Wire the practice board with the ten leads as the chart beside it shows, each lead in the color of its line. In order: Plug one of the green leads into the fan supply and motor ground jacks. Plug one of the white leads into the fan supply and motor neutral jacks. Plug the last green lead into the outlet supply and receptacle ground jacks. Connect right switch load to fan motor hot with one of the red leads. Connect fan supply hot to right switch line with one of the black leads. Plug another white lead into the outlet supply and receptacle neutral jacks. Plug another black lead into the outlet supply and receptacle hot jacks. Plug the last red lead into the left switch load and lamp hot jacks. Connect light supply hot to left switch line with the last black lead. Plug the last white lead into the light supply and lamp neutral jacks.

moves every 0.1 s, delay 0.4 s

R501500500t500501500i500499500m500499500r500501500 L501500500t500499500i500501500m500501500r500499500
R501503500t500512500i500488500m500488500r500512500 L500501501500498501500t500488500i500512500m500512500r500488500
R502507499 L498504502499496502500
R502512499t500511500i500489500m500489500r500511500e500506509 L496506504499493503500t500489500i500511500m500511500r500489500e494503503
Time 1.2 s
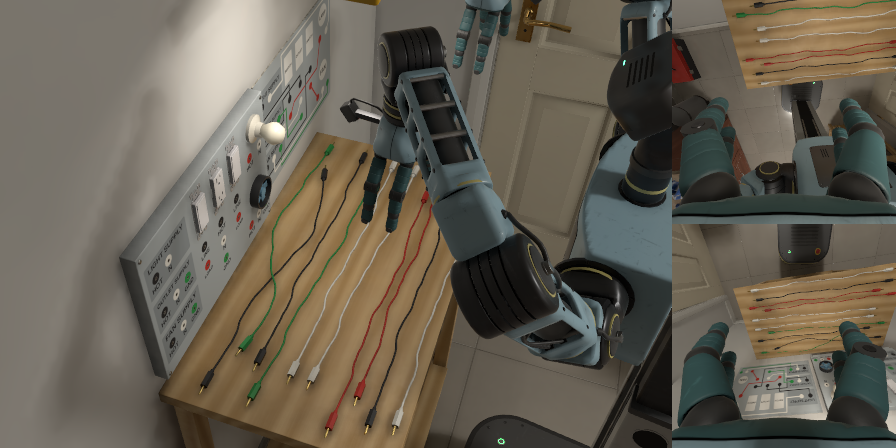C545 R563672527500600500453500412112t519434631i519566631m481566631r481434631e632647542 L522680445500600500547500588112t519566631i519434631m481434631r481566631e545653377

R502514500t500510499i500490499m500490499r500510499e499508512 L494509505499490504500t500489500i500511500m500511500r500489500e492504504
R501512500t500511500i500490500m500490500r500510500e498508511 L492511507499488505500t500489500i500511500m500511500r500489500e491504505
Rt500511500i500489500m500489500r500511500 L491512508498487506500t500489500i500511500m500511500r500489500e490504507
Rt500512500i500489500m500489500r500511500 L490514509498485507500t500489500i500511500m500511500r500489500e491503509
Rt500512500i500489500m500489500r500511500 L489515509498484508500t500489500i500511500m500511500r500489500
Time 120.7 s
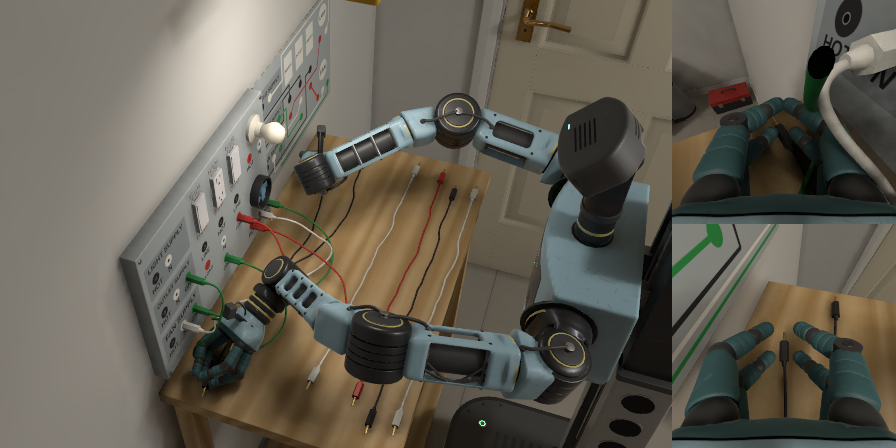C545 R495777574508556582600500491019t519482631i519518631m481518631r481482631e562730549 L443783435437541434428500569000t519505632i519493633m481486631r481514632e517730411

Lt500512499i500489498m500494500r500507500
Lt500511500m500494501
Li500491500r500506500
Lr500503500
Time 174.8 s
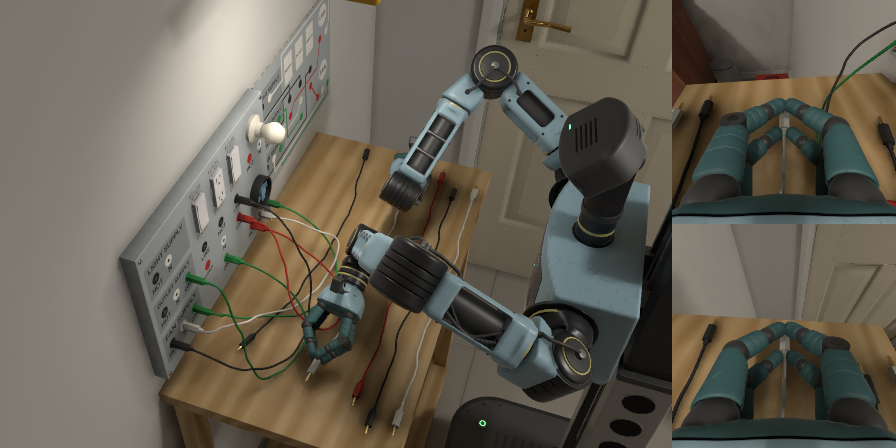C545 R547778573524541588597500474000t519495631i519507631m481510632r481492631e581712567 L493778443458540419411500545000t519507630i519495630m481491631r481510631e527708429

R497485494499498500500e502485491 L524493490
R492471489497494502500e508474488 L528489487500501500500
R486459482494488503500e516469489 L524486487501503500500
R480451474492483503500 L511483490501509500500
R475447468491479503500 L498480493502515500500
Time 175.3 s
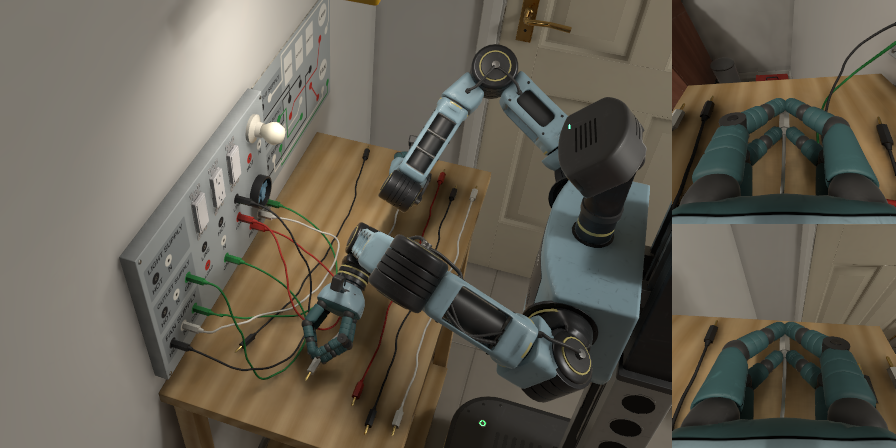C545 R546776573523541588597500475000t519495631i519507631m481510632r481492631e581711566 L495777443458540419411500546000t519507630i519495630m481491631r481510631e528706428

R472447461491478503500e517471484 L486477496503519501500
R470450456492476503500e514470478 L479475497503522501500
R469454451494476503500e509474475 L475473498503524501500
R469459447495475503500e504480477 L473473498503525501500
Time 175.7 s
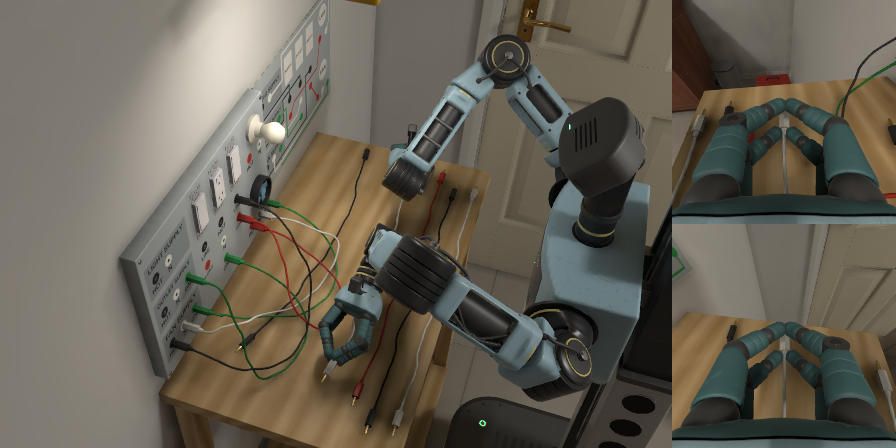C545 R541765568512547587599501486000t519495631i519507631m481510632r481492631e587701563 L500773440454541421414499550000t519507630i519495630m481491631r481510631e530701423

R468464444496475502500 L472473499503525501500
R468468442496475502500 L471473500503525501500e512493454
R468472441497475503500 L471473499503524501500e508503448
R468475440498475503500 L471473499503524501500e506512443
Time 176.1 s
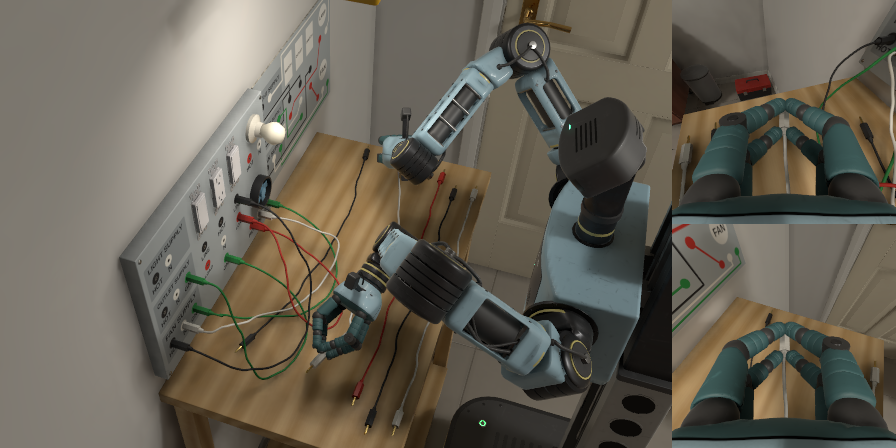C545 R531750554489555583599504511000t519495631i519507631m481510632r481492631e590693556 L493765439437543436428497569000t519507630i519495630m481491631r481510631e534695412

R467479438499474504500 L472474498503524502500e504520440
R467482437499474504500 L472475498503524502500e505526440
R467485437499474505500 L472475498504524502500e505531442
R466489438500475505500 L472476498503524502500e506536445
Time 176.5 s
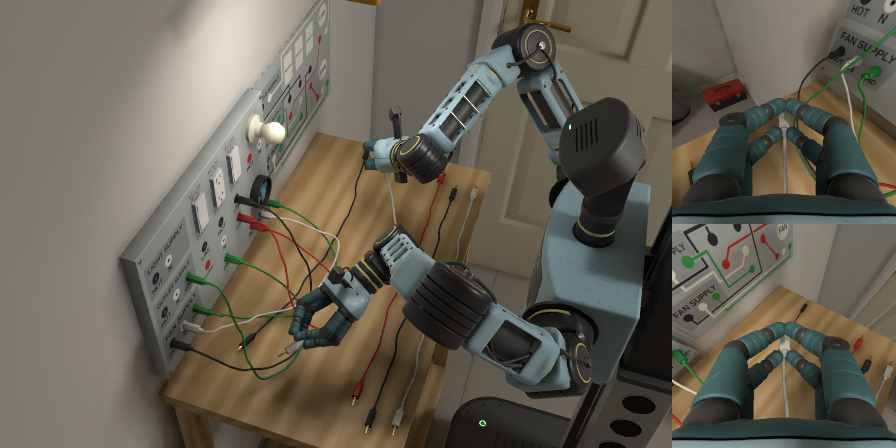C545 R520740537466557575593507536000t519495631i519507631m481510632r481492631e588690549 L484757439422545456448494585000t519507630i519495630m481491631r481510631e538694396

R465492438500475505500 L473476498503524502500e507540449
R464496438500475506500e479511478 L473477497503524502500e508542454
R462499439500475507500 L473478497503524502500e509542460
R460503441500475507500 L473478498503524502500e509540466
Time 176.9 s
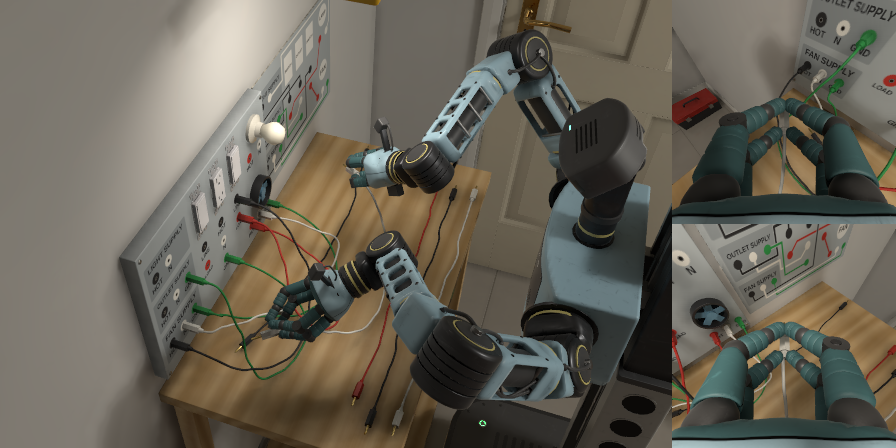C545 R508734514443556561577511562000t519495631i519507631m481510632r481492631e584690541 L473749440413546482475490596000t519507631i519495630m481491631r481510631e539703378

R457507445500475508500 L472479498503525502500e508537473
R454511450500476508500 L472481498503525502500e507533479
R450516459500480507500 L472483499503524502500e504528485
R448520470500485505500 L473486500503522502500e502519491
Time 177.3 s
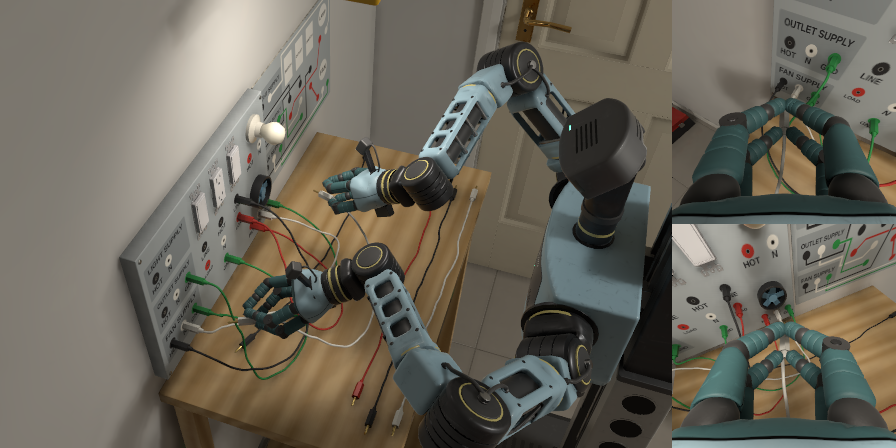C545 R495733495427552544558514580000t519495631i519507631m481510632r481492631e578693533 L464742439411545506500487599000t519507631i519495630m481491631r481510631e542715365

R450522485 L476490501503516501500
R455521499 L479493502503511501500
R462519510500498502500 L484496503
R470516516 L488498504
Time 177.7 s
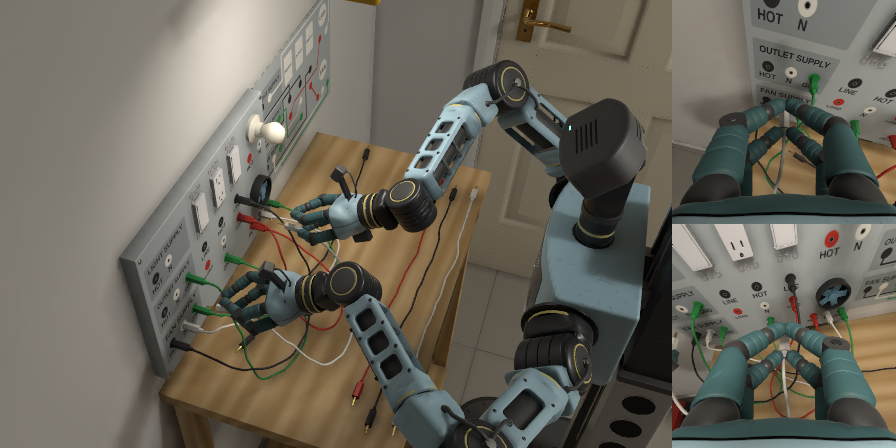C545 R480737480416546527538517591000t519495631i519507631m481510632r481492631e571699526 L455737440415543530525485596000t519507631i519495630m481491631r481510631e543724360

R481512514
R490507510
hold
L501499501
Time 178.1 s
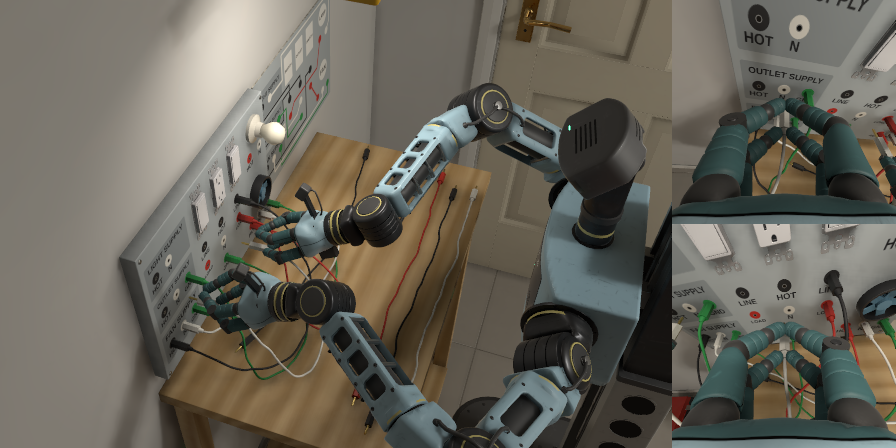C545 R466743480414545524534517592000t519495631i519507631m481510632r481492631e566707523 L449735441418542538534483592000t519507631i519495630m481491631r481510631e542724361

hold
hold
hold
hold
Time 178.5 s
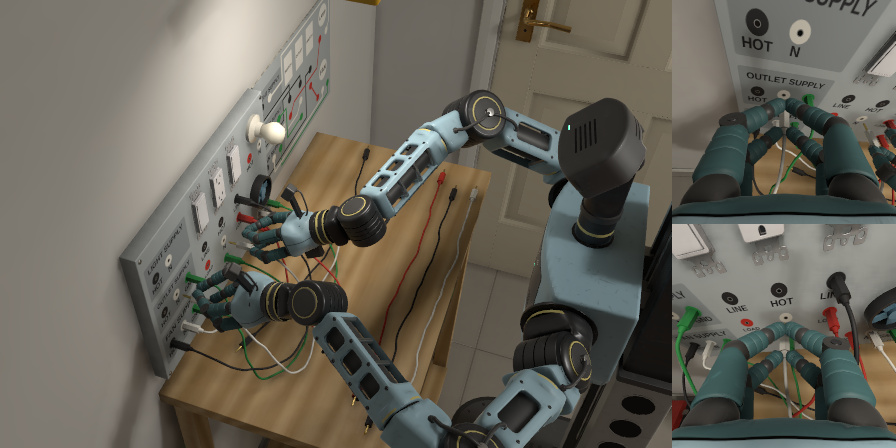C545 R464744483414545524534517592000t519495631i519507631m481510632r481492631e565708524 L448735441418542539534482592000t519507631i519495630m481491631r481510631e542724361

L502499501
R502499502 L502498502
hold
hold
L502499501
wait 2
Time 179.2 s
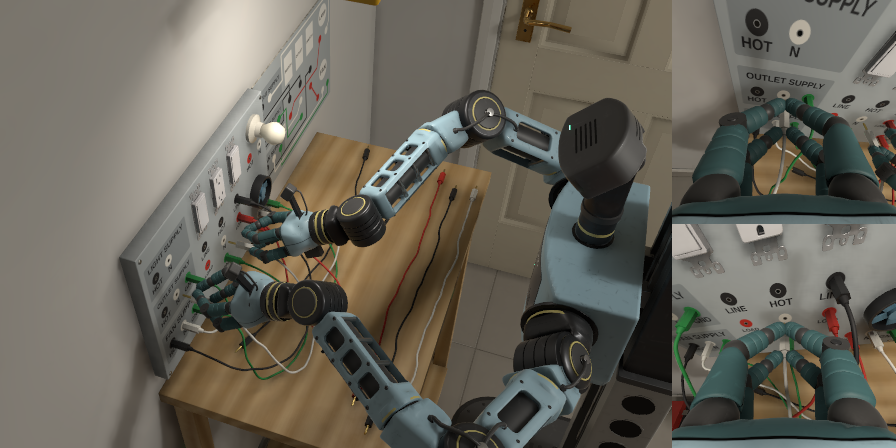C545 R463745483414545524534517592000t519495631i519507631m481510632r481492631e565708524 L448735441418542539534482592000t519507631i519495630m481491631r481510631e541724361

R500500501 L499501500
R498501502 L496502500
R496501503 L494502501
R495501503 L494501502
R495500503 L495500503
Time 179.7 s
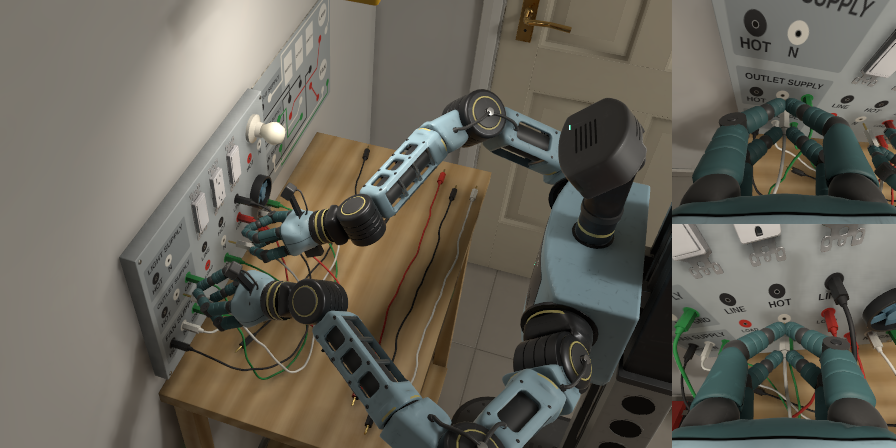C545 R463745483414545524534517592000t519495631i519507631m481510632r481492631e565708524 L448735441418542539534482592000t519507631i519495630m481491631r481510631e541724361

R495499503 L495499503
R495498503 L495498503
R495499503 L496498503
R495499503 L496498502
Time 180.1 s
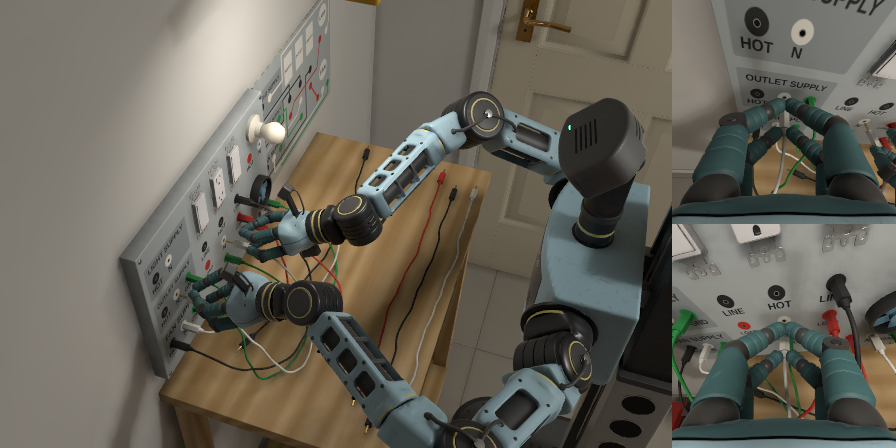C545 R462745484414545524534517592000t519495631i519507631m481510632r481492631e564710523 L446736442418542539534482592000t519507631i519495630m481491631r481510631e540723362

R495500503 L496498502
R495500503 L496499503
R494501504 L495500504
hold
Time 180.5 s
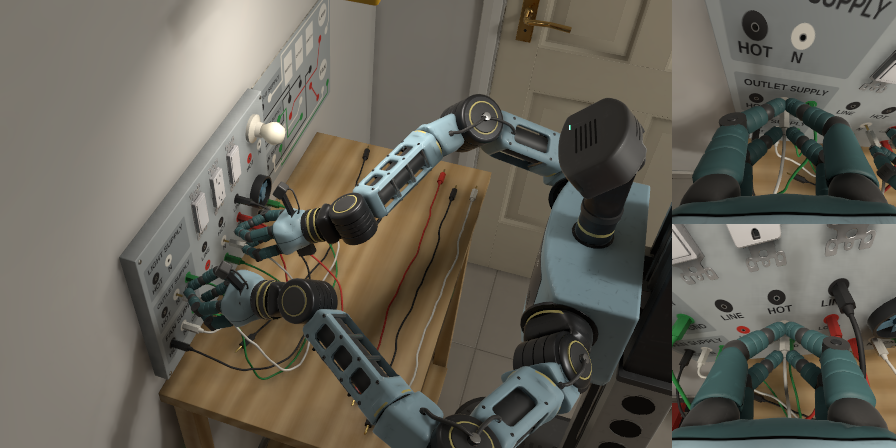C545 R460745484414545524534517592000t519495631i519507631m481510632r481492631e563711523 L444736442418542539534482592000t519507631i519495630m481491631r481510631e539722364

hold
hold
hold
hold
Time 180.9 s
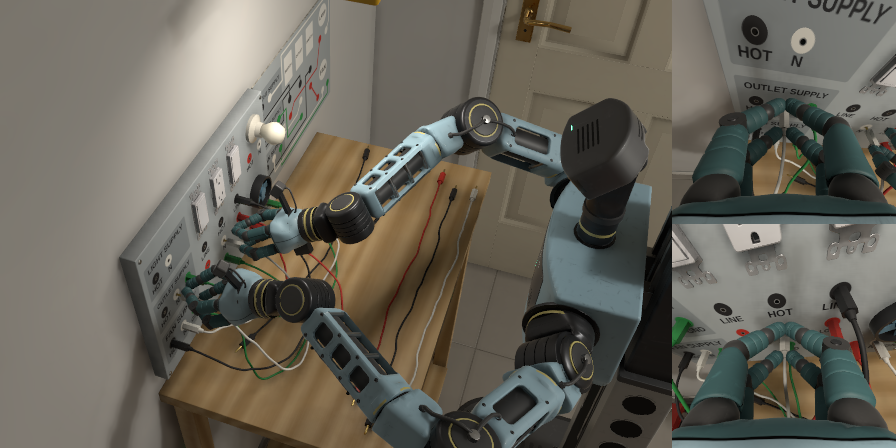C545 R458745485414545523534517592000t519495631i519507631m481510632r481492631e563712522 L443736443418542539534482592000t519507631i519495630m481491631r481510631e538722365

hold
hold
R496500503 L496501502
R492500505 L492502504
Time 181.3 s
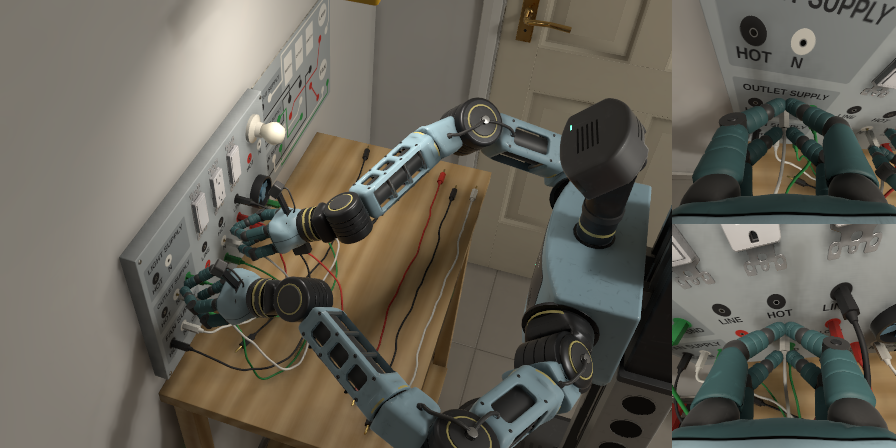C545 R458745485414545523534517592000t519495631i519507631m481510632r481492631e563712522 L443736443418542539534482592000t519507631i519495630m481491631r481510631e538722365

R489502506 L490503505
R488503507 L488504506r500493498
R486505508 L486505506
R486506507 L485506507
R487505506 L486506506
hold
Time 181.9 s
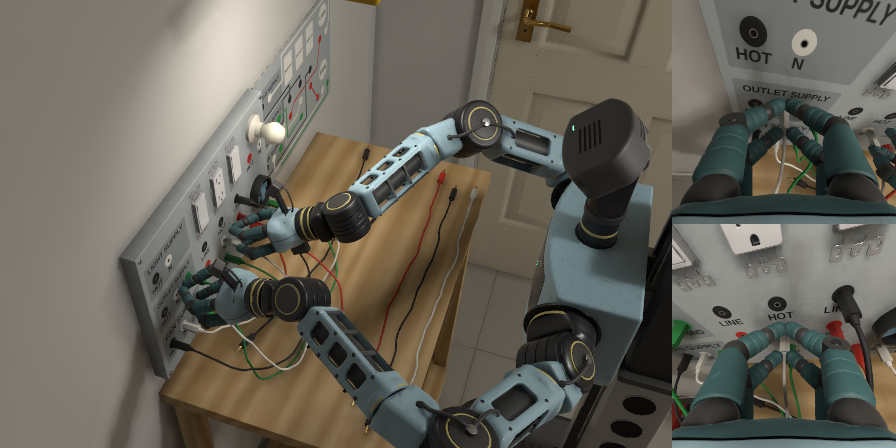C545 R457745485414545523534517592000t519495631i519507631m481509632r481491631e562714521 L442736443418542539534482592000t519507631i519495630m481491631r481510630e537721366

hold
hold
hold
R496502504 L496501502
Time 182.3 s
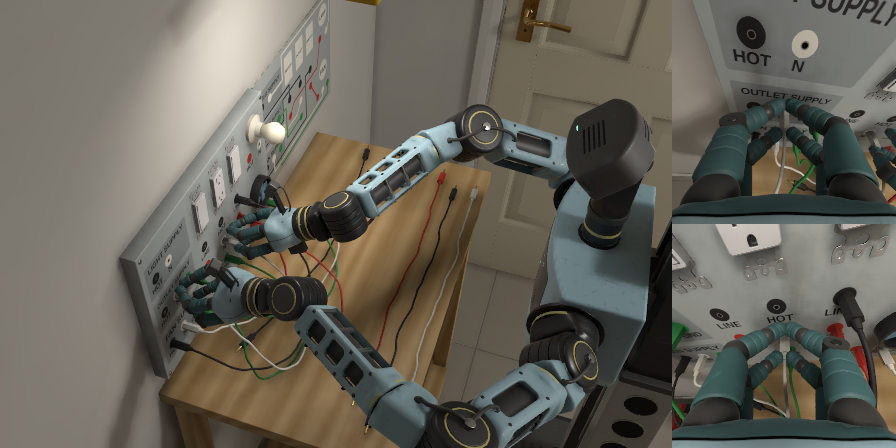C545 R456745485414545523534517593000t519495631i519507631m481510631r481492631e561715521 L441736444418542539535482592000t519507631i519495630m481491630r481510630e536721368

R502499502 L502498499
R504499501t500501499i500497498m500494498r500504498 L505498499t500500499i500501499m500504499r500496499e508500492
R505498500t500494500i500504499m500501499r500497500 L506498499t500505500i500494500m500497500r500502500
R507498499t500490500i500508500m500506500r500493500 L507498499t500508500i500490500m500493500r500506500
R510498498t500490500i500508500m500507500r500493500 L510498498t500507501i500490501m500493500r500506500
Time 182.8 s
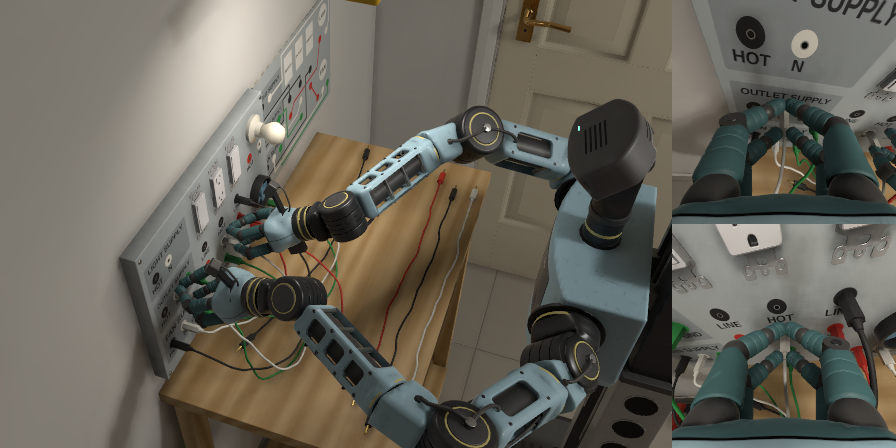C545 R456745485414545523534517593000t519495631i519507631m481510631r481492631e562714521 L441736444418542539535482592000t519507631i519495630m481491630r481510630e536721367

R522495497m500506500r500494500 L518496496r500505501
R534491497m500503500r500497500 L528495494r500503500
R548488505499504499500r500499500 L540496495499496500500r500501500
R556488517499508498500 L550499500499493499500
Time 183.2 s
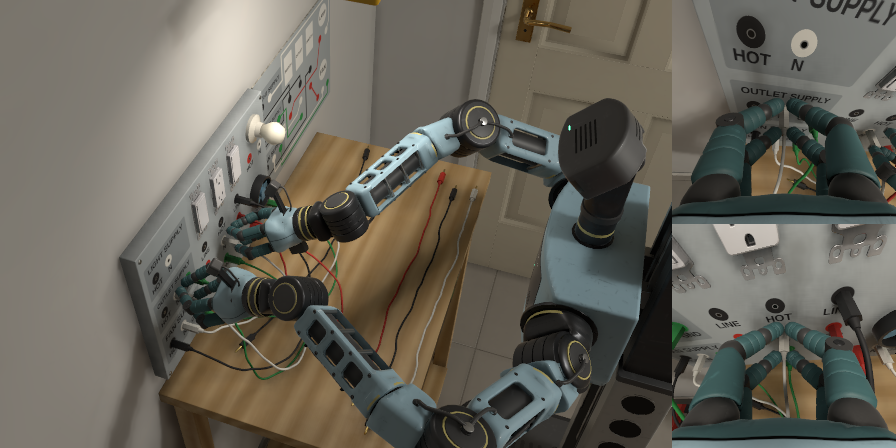C545 R457745486414545524534517592007t519488631i519511631m481512631r481488631e563712522 L441736443418542539534482592008t519513630i519489630m481487631r481513631e538721365

R557491532498515497500 L555504506498488497500
R554495545498520496500t500498500i500502500m500502500r500498500e521476523 L556507511497484496500t500502500i500498500m500498500r500502500e502489503
R549500554498524495500 L554510513497481495500
R544504560498526495500i500502500 L551512514497480496500t500502500
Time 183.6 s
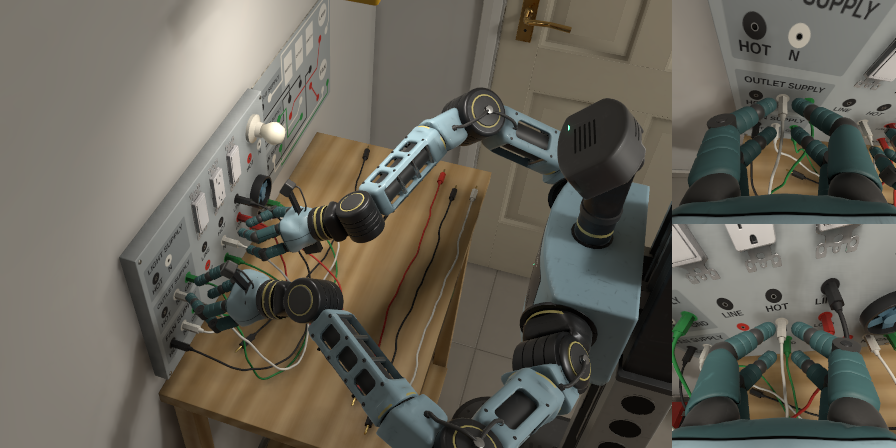C545 R469742486414545526537518591016t519484631i519516631m481516631r481484631e567705528 L452735441417542536532483593015t519516631i519484631m481484631r481516631e542724360

R539507564499527495500 L548513515497480496500
R536511566499527495500 L546514515497481496500
R533514568499527495500 L544514515497481496500
R531516568499527495500 L542515515497482496500
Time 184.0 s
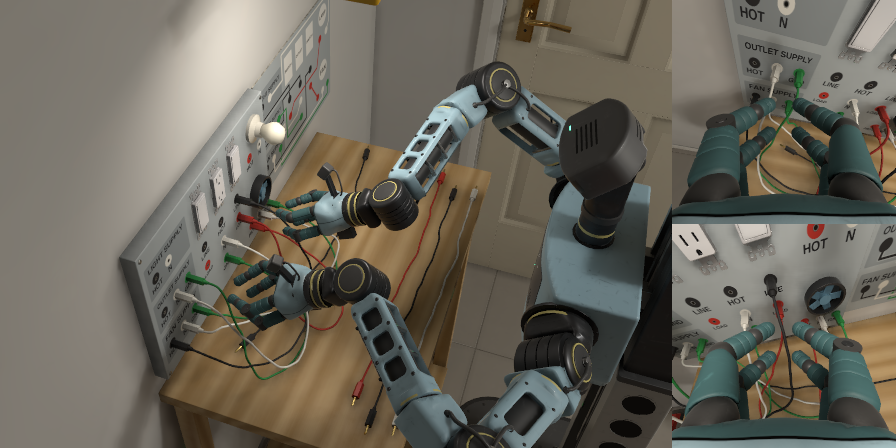C545 R485742501423549542556518581019t519482631i519517631m481518631r481482631e574698536 L469738444414547520514484598019t519517631i519483631m481482631r481518631e542720362

R529518569499527495500e508502522 L541515515496483496500e487467544
R528520569500526495500 L540515515496484497500
R526521569500526495500 L538515514496484497500
R526523569500526495500 L537515514497485497500
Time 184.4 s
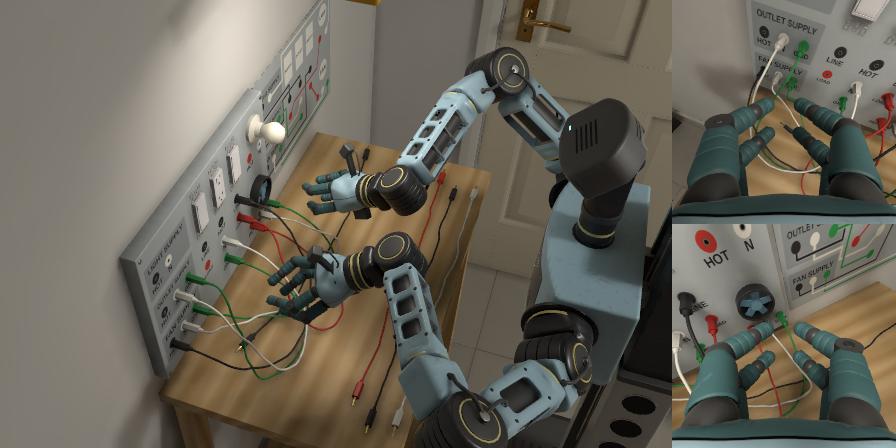C545 R495745519438552558574517565020t519482631i519518631m481518631r481482631e577697544 L481742448413550504496486599020t519518631i519482631m481482631r481518631e538711372

R524525569500526495500 L536515514497485497500e495477550
R523527568500526495500 L536515513497486497500e501475551
R523528568501526495500 L535515512497486497500e506474551
R522529568501526494500 L535515511497487497500e510476550
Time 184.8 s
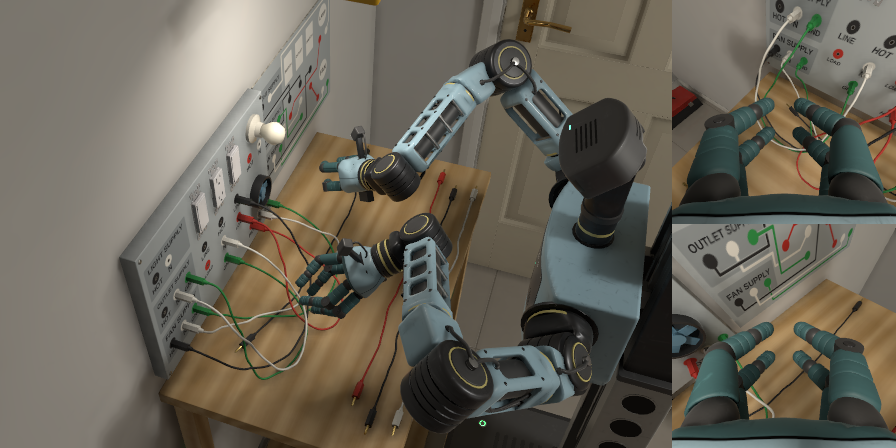C545 R503751540458555572590513542020t519482631i519518631m481518631r481482631e580699551 L492747452416552487479490597020t519518631i519482631m481482631r481518631e535703386

R521530566501525494500 L533516511497487497500e513478549
R519531564501525494500 L531515511497488497500e515481548
R517530558501523495500 L528514510497489497500e517483545
R514529552501520496500 L525513509497490497500e517486540
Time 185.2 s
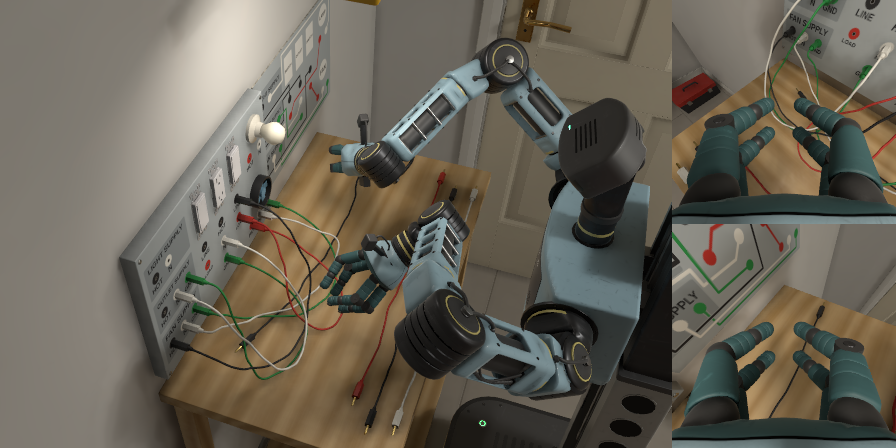C545 R511759561482557580598508516020t519482631i519518631m481518631r481482631e580703558 L503752455420554474465493593020t519518631i519482631m481482631r481518631e536695401

R511527543501514497500e494524512 L522513509498492497500e513492534
R508524534501509498500e497525514 L518512508499494498500
R505517523 L512508506
L507505503
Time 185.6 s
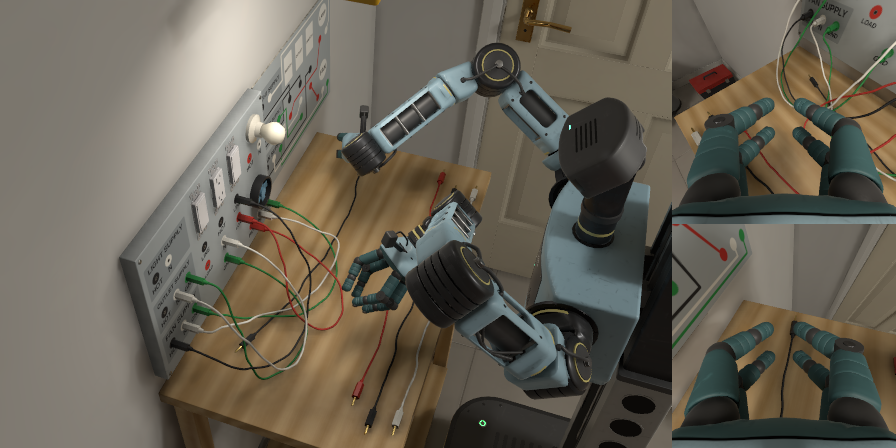C545 R517770583509557582599502488020t519482631i519518631m481518631r481482631e578710562 L514757459426555461452498588020t519518631i519482631m481482631r481518631e541689415

hold
hold
hold
hold
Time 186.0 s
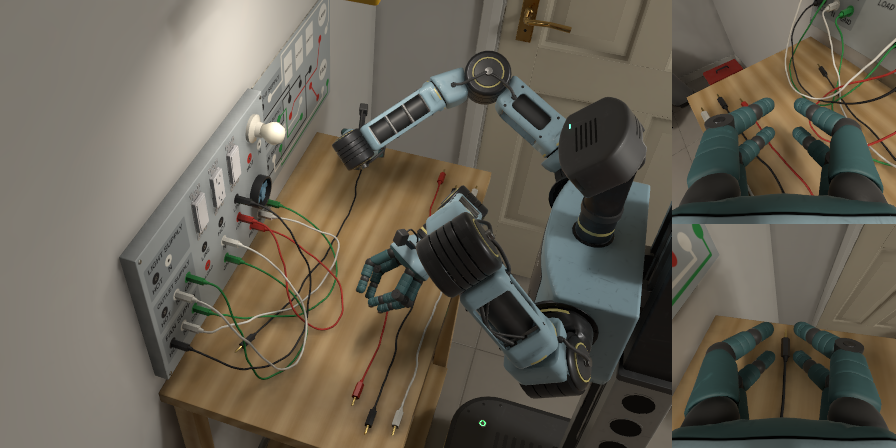C545 R519776592517556581598500480020t519482631i519518631m481518631r481482631e578716566 L518760461429556457448500585020t519518631i519482631m481482631r481518631e543688422

hold
hold
R500499498 L500500498
R500499497
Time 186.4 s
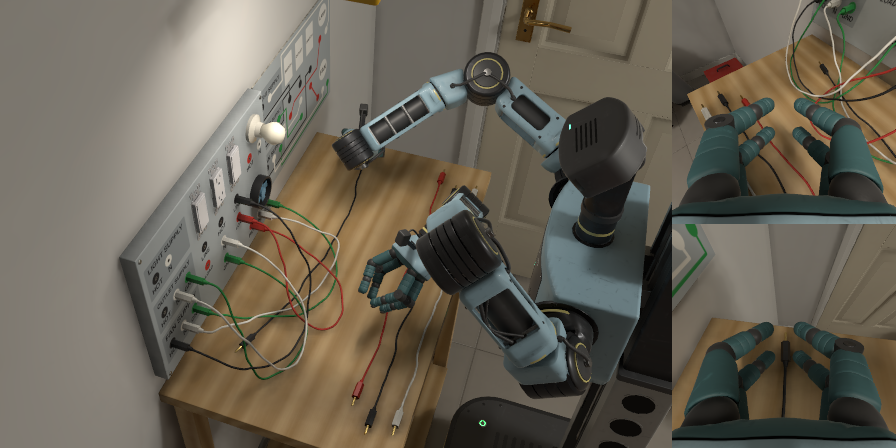C545 R519777592517556581598500480020t519482631i519518631m481518631r481482631e578716566 L518760461429556457448500585020t519518631i519482631m481482631r481518631e543688422

hold
hold
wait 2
R501502498504501499500
R502504497508501498500t500504500i500497500m500496500r500504500
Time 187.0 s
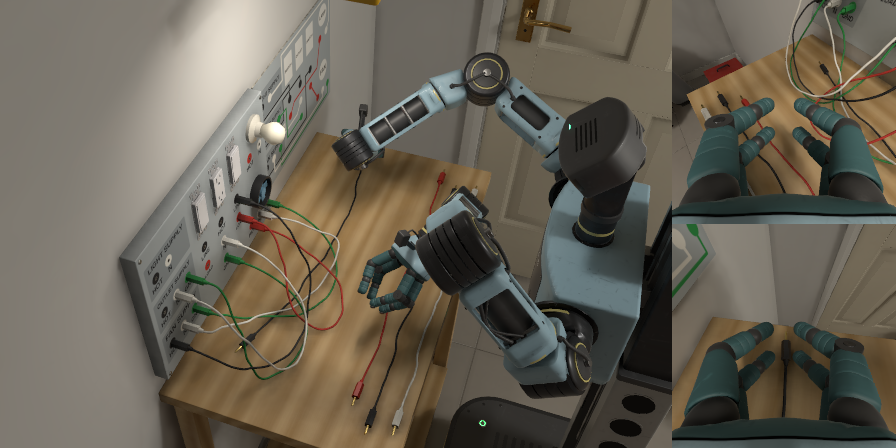C545 R519777591517556581598500480020t519482631i519518631m481518631r481482631e578716566 L518761461429556457448500585020t519518631i519482631m481482631r481518631e543688422

R502508496511501498500t500503499i500495498m500495498r500505498
R502510496512500498500t500503500i500497500m500497500r500503500
R502513496510500498500t500503499i500495499m500495499r500505499
R502514497508500499500t500499501i500502501m500501501r500498501
R502513498505500499500t500502499i500496499m500496499r500504499
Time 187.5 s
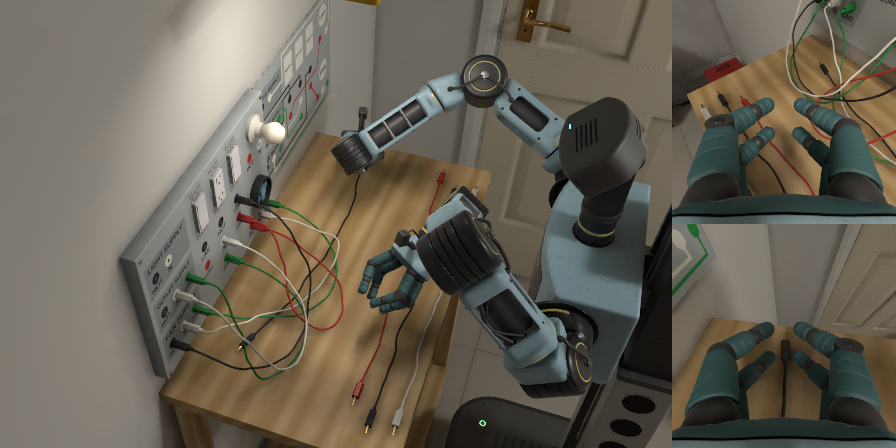C545 R519778591518551584598500479016t519484631i519516631m481516631r481484631e575717564 L518760461429556457448500585020t519518631i519482631m481482631r481518631e543688422

R501511498t500503501i500497501m500497501r500503501
R501508499t500504500
R501506499t500503501i500497501m500497501r500503501
Rt500505500i500496500m500495500r500504500
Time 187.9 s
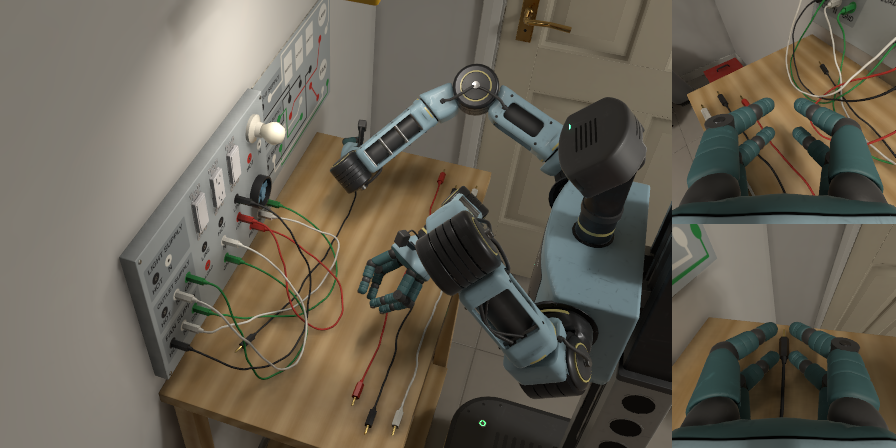C545 R519782590519542589598500479012t519485631i519514630m481513631r481486631e572721562 L518761461429556457448500585020t519518631i519482631m481482631r481518631e543688422

R501503500t500505500i500495500m500495500r500505500
Rt500505500i500495500m500494500r500504500
Rt500501499i500498499m500496498r500504498
Rt500505498i500493497m500490496r500510496
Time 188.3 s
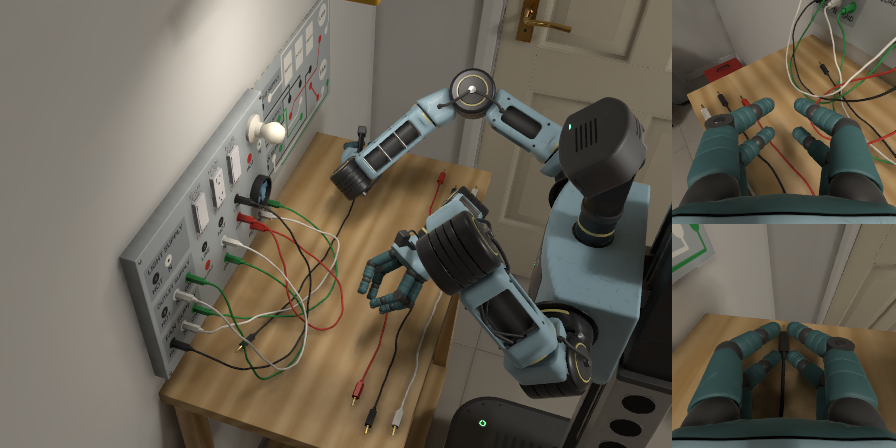C545 R520784590519541589598500479002t519491631i519509631m481510632r481489632e571722561 L518760461429556457448500585020t519518631i519482631m481482631r481518631e543688422

R500502501i500492497m500489496r500511496
R500499501m500489496
R500496501
R500492500
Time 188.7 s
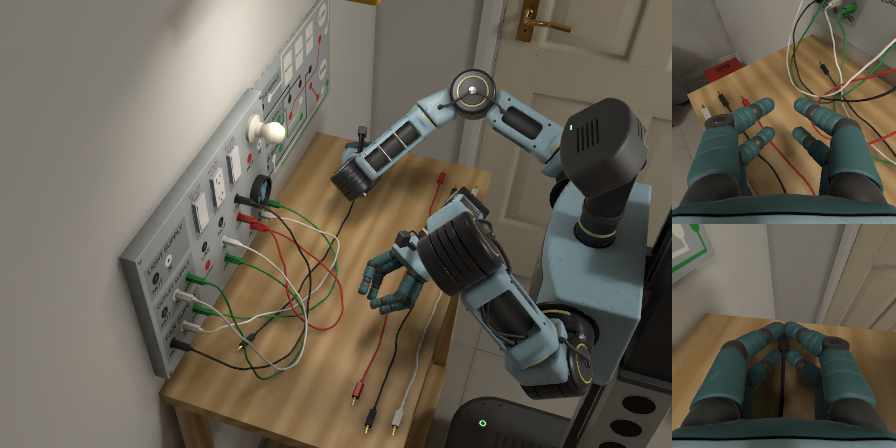C545 R520784590519540589598500479000t519493631i519507631m481510632r481490632e571722561 L518760461429556457448500585020t519518631i519482631m481482631r481518631e543688422

R501487499 L501499499
R501482497r500509496
R501481496
R501486496
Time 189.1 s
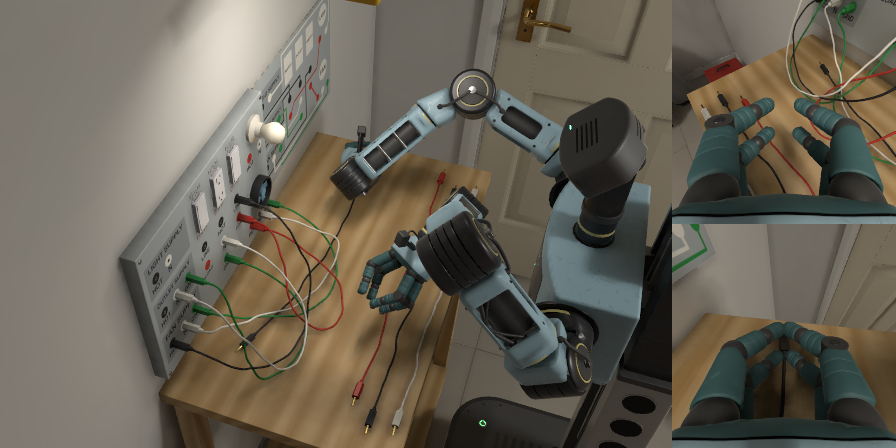C545 R519783590519541589598500479000t519494631i519506631m481509632r481491632e571722561 L518761461429556457448500585020t519518631i519482631m481482631r481518631e543689422

hold
hold
hold
hold
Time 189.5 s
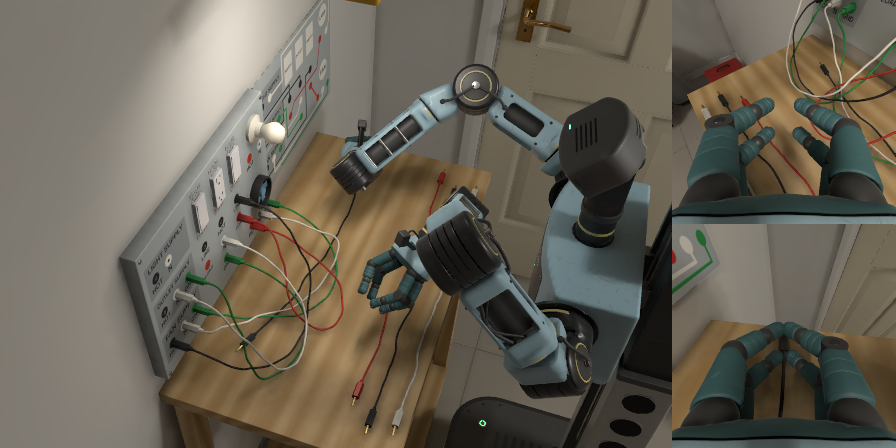C545 R519778589519541589598500479000t519494631i519506631m481509632r481491632e573719561 L518760461429556457448500585020t519518631i519482631m481482631r481518631e543688422

hold
B500499500
B500497500
B500495500
B499494500
B499493500
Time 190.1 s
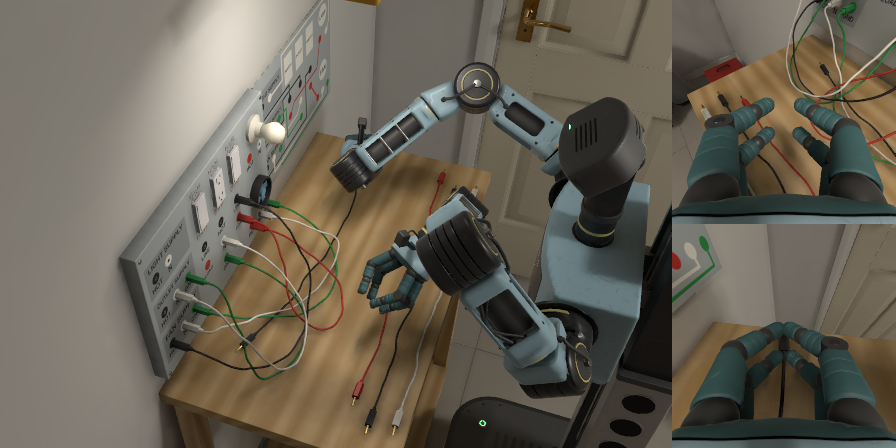C545 R519777589519541589598500479000t519494631i519506631m481509632r481491632e573718561 L518760461429556457448500585020t519518631i519482631m481482631r481518631e543688422

B499492500
B499491500
B499490500
B499489500
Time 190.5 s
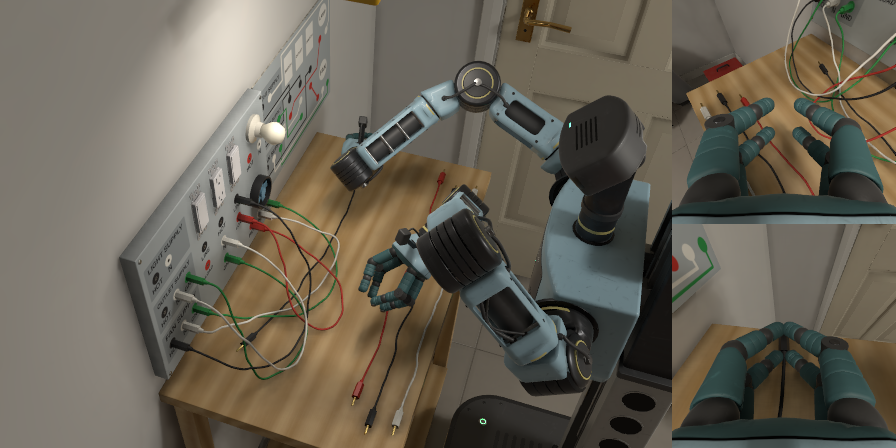C545 R520777591519541589598500479000t519494631i519506631m481509632r481491632e574718563 L519760463429556457448500585020t519518631i519482631m481482631r481518631e544688424

B499489500
B499490500
B500490500
B500490500
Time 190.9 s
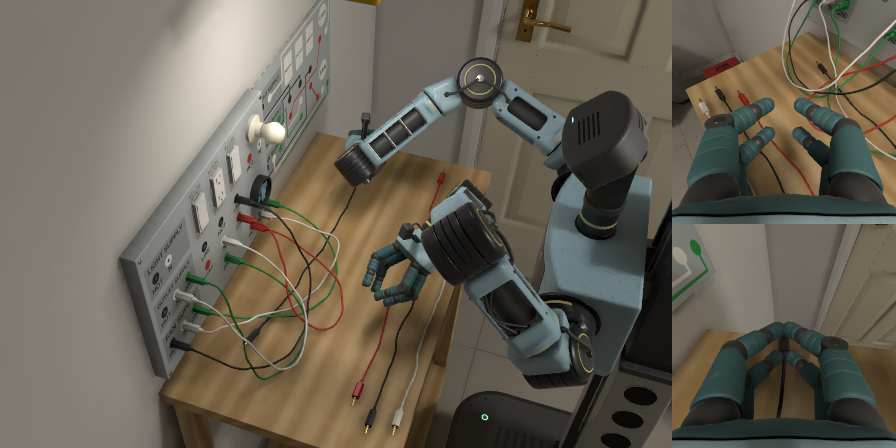C545 R522777595519541589598500479000t519494631i519506631m481509632r481491632e576718567 L521760466429556457448500585020t519518631i519482631m481482631r481518631e546688428

B499491500
B499492500
B499493500
B500495500
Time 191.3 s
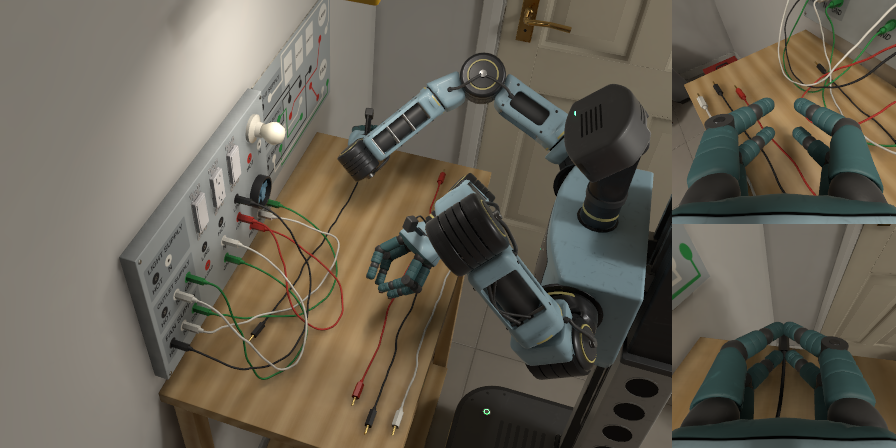C545 R524777599519541589598500479000t519494631i519506631m481509632r481491632e577718571 L522760470429556457448500585020t519518631i519482631m481482631r481518631e547688432

R500499499 B500496500
hold
hold
B500499499
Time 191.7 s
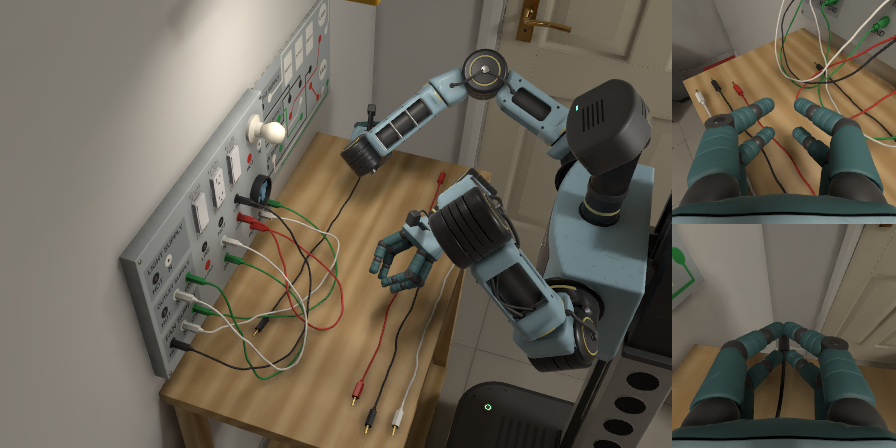C545 R525777602519541589598500479000t519494631i519506631m481509632r481491632e579718574 L524760474429556457448500585020t519518631i519482631m481482631r481518631e549688435

B499498499
B499496500
B500494500
B500493500
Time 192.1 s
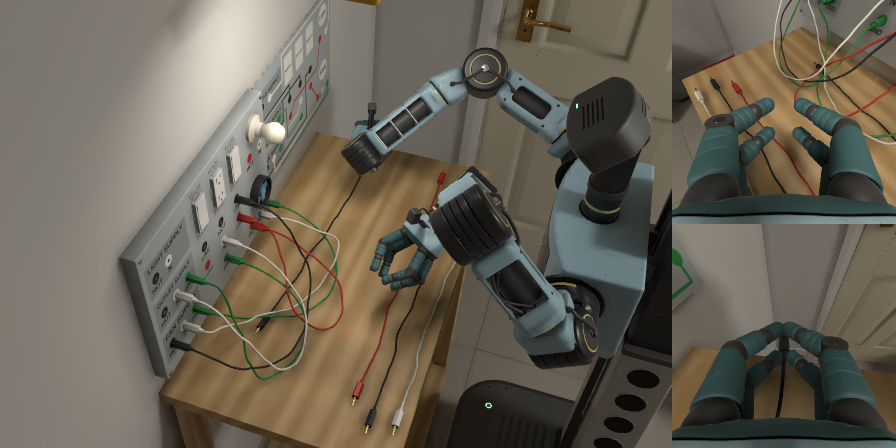C545 R525777603519541589598500479000t519494631i519506631m481509632r481491632e579718575 L524760474429556457448500585020t519518631i519482631m481482631r481518631e549688435

B499492500
B499491500
B499490500
B499490500
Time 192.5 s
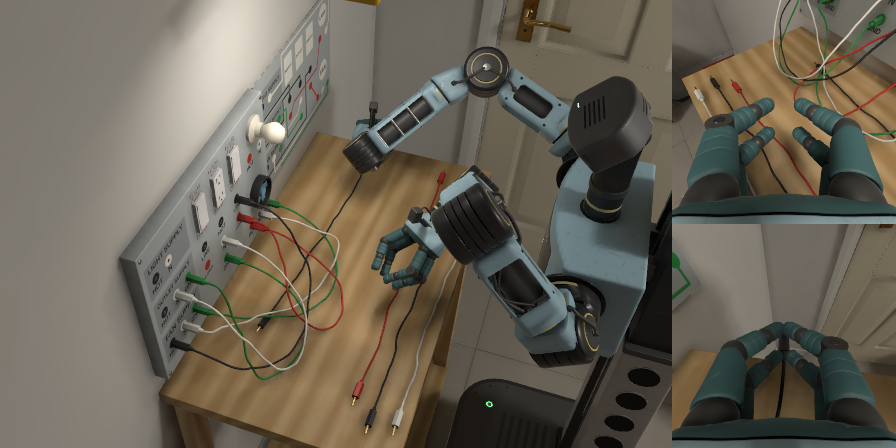C545 R526777605519541589598500479000t519494631i519506631m481509632r481491632e580718577 L525760476429556457448500585020t519518631i519482631m481482631r481518631e550688437

B499490500
B499490500
B499490500
B499490500
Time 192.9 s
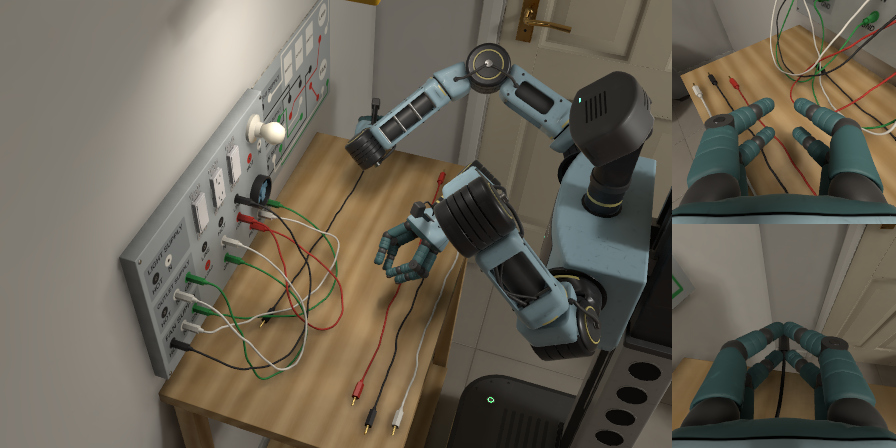C545 R528777608519541589598500479000t519494631i519506631m481509632r481491632e582718580 L527760480429556457448500585020t519518631i519482631m481482631r481518631e551688441

B500491500
B500492500
B499493500
B499494500
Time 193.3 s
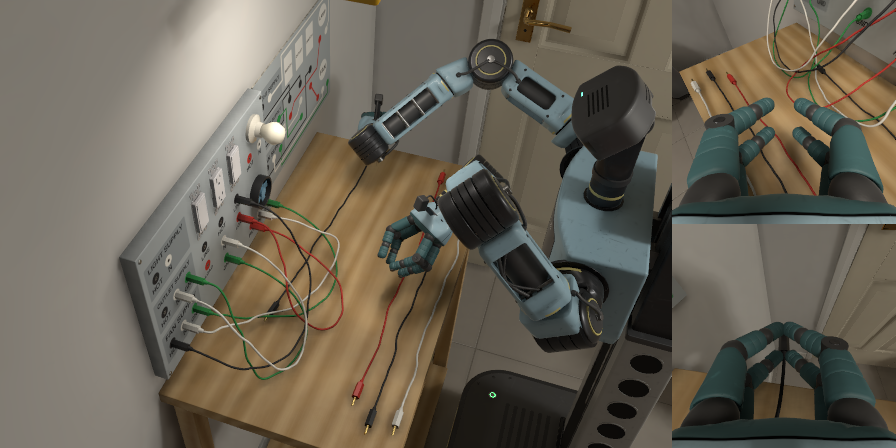C545 R530777612519541589598500479000t519494631i519506631m481509632r481491632e584718584 L529760484429556457448500585020t519518631i519482631m481482631r481518631e553688445

B500496500
B500498500
hold
B500499500
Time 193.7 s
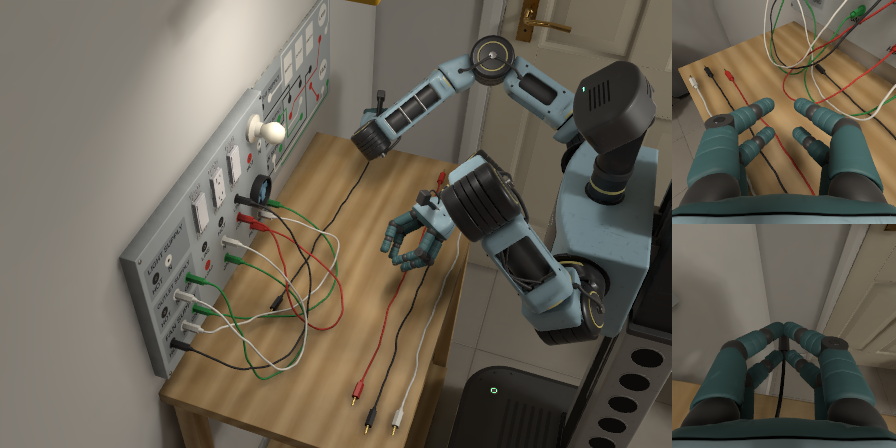C545 R531777615519541589598500479000t519494631i519506631m481509632r481491632e585718587 L530761487429556457448500585020t519518631i519482631m481482631r481518631e555688448

B500497500
B500496500
B499494500
B499493500
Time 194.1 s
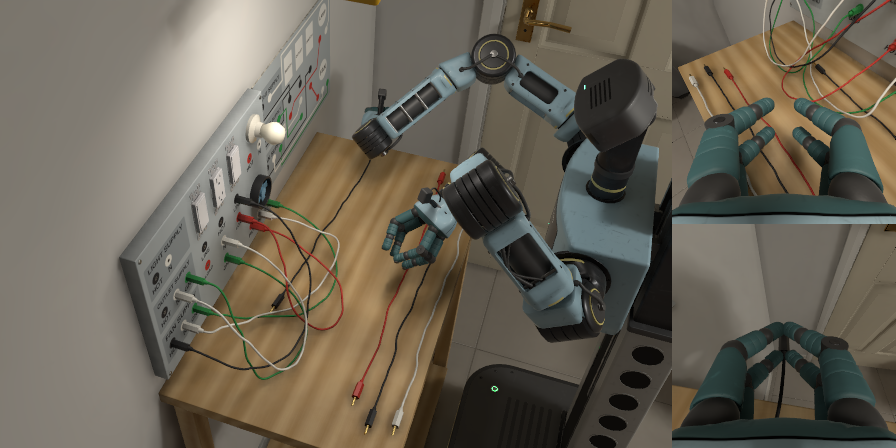C545 R532777616519541589598500479000t519494631i519506631m481509632r481491632e585718588 L530761487429556457448500585020t519518631i519482631m481482631r481518631e555688448

B499492500
B500491500
B499490500
B499490500
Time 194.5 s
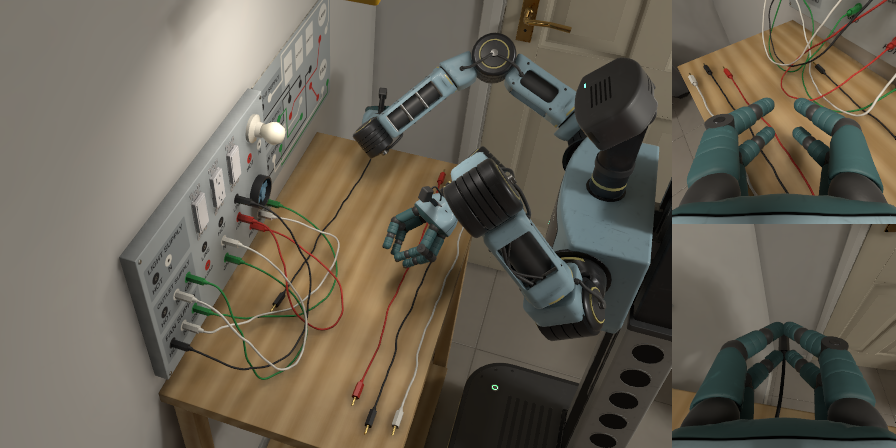C545 R532777617519541589598500479000t519494631i519506631m481509632r481491632e586718590 L531761489429556457448500585020t519518631i519482631m481482631r481518631e556688450

B499490500
B499490500
B499490500
B499490500
